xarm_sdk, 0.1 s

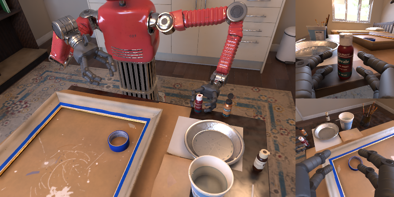R 637 148 276, 31 72 -62, 92 -39 0, 55, tips 18 -36 147, 18 36 147, -18 35 147, -18 -35 147. L 447 490 38, 95 -31 -1, -31 -95 0, 51, tips 19 33 146, 18 -33 146, -18 -34 146, -18 34 146. Camera 1212 536 714, -71 -28 -64, -31 95 -7
right.set_servo_cartesian([637.0, 147.8, 276.3, 179.9, -52.0, 66.9])
right.set_gripper_position(372)
right.move_thumb(18.4, -35.7, 146.5)
right.move_index(18.4, 35.5, 146.9)
right.move_middle(-18.4, 35.5, 146.7)
right.move_ring(-18.4, -35.1, 147.0)
left.set_servo_cartesian([446.8, 490.0, 37.6, 176.8, -89.3, -15.1])
left.set_gripper_position(342)
left.move_thumb(18.5, 33.3, 146.0)
left.move_index(18.4, -33.4, 146.5)
left.move_middle(-18.4, -33.6, 146.2)
left.move_ring(-18.4, 33.7, 146.4)

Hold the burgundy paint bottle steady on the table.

right.set_servo_cartesian([636.9, 147.7, 276.4, 179.9, -52.0, 66.9])
right.set_gripper_position(374)
right.move_thumb(18.4, -35.9, 146.6)
right.move_middle(-18.4, 35.9, 146.7)
right.move_ring(-18.4, -35.5, 147.0)
left.set_servo_cartesian([451.9, 487.8, 37.4, 179.5, -89.1, -17.8])
left.set_gripper_position(288)
left.move_thumb(18.5, 29.3, 146.1)
left.move_index(18.4, -28.4, 146.5)
left.move_middle(-18.4, -30.0, 146.2)
left.move_ring(-18.4, 28.7, 146.4)
